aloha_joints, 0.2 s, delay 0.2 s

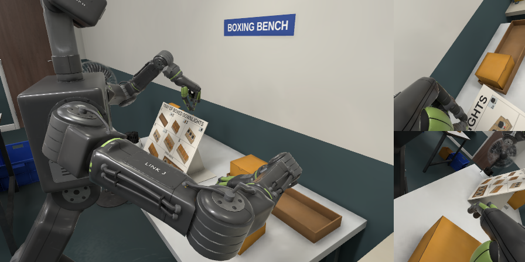R joints 65 46 -78 86 119 -76 -86, 423 -152 113, -6 13 -99, -43 89 14, 96, tips 15 -36 106, 21 130 107, 4 130 108, -13 130 105, -31 125 83. L joints 47 65 -21 127 72 -92 31, 419 278 311, 0 0 -100, -96 27 0, 0, tips 14 -40 124, 18 -51 125, 7 -43 68, -10 -41 60, -22 -40 55. Torso joints 449. Base. Camera 134 -746 613, 26 90 -36, 95 -30 -3
[0.822, 1.129, -0.358, 2.223, 1.257, -1.607, 0.538, 0.00, 0.014, -0.040, 0.124, 0.018, -0.051, 0.125, 0.007, -0.043, 0.068, -0.010, -0.041, 0.060, -0.022, -0.040, 0.055, 1.140, 0.797, -1.356, 1.499, 2.074, -1.323, -1.492, 1.00, 0.015, -0.036, 0.106, 0.021, 0.130, 0.107, 0.004, 0.130, 0.108, -0.013, 0.130, 0.105, -0.031, 0.125, 0.083, 0.449, 0.000, 0.000, 0.000]

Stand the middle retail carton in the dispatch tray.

[0.823, 1.129, -0.358, 2.223, 1.257, -1.608, 0.538, 0.00, 0.015, -0.043, 0.123, 0.017, -0.047, 0.124, 0.007, -0.044, 0.069, -0.010, -0.041, 0.061, -0.021, -0.040, 0.055, 1.097, 0.774, -1.385, 1.445, 2.061, -1.284, -1.557, 1.00, 0.015, -0.036, 0.106, 0.021, 0.129, 0.107, 0.004, 0.130, 0.108, -0.013, 0.130, 0.105, -0.030, 0.125, 0.083, 0.449, 0.000, 0.000, 0.000]
